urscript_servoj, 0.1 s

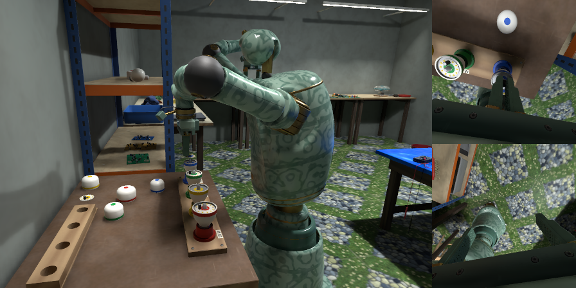R joints 143 19 45 112 1 124 30, 91 -520 337, 0 1 -100, -68 -73 -1, 110. L joints 130 35 -107 123 134 -93 123, 421 122 130, 0 0 -100, 21 -98 0, 6. Torso joints 206. Base. Camera 357 1023 411, -4 -96 -27, -100 4 2
servoj([2.4984, 0.3279, 0.7862, 1.9560, 0.0249, 2.1565, 0.5313]) # right
rq_move(0) # right
servoj([2.2703, 0.6180, -1.8682, 2.1519, 2.3421, -1.6186, 2.1383]) # left
rq_move(240) # left
set_torso([0.206])
set_base([0.000, 0.000, 0.0000])

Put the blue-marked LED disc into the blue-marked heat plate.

servoj([2.2590, 0.6218, -1.8713, 2.1566, 2.3255, -1.6115, 2.1376]) # left
set_base([0.000, 0.000, 0.0002])
